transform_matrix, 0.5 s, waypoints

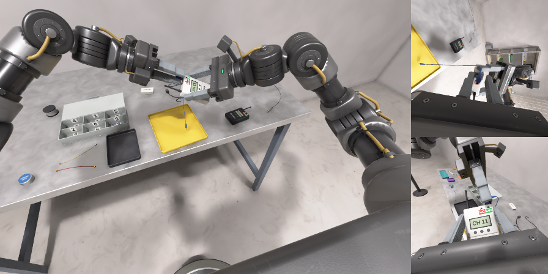R 567 -109 1111, 43 81 -39, 90 -33 30, 61. L 593 -81 1131, -7 -89 -46, -42 -39 82, 26. Camera 125 -22 1415, 62 -19 -76, -29 -96 0
right matrix: -0.119 0.896 0.429 0.567 0.479 -0.326 0.815 -0.109 0.870 0.302 -0.391 1.111; gripper: 0.061
left matrix: 0.907 -0.416 -0.069 0.593 -0.247 -0.391 -0.887 -0.081 0.342 0.821 -0.457 1.131; gripper: 0.026

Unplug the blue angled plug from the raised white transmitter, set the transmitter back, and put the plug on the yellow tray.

right matrix: -0.119 0.895 0.429 0.566 0.479 -0.327 0.815 -0.109 0.870 0.303 -0.390 1.112; gripper: 0.051
left matrix: 0.907 -0.416 -0.069 0.594 -0.247 -0.390 -0.887 -0.081 0.342 0.821 -0.457 1.132; gripper: 0.000
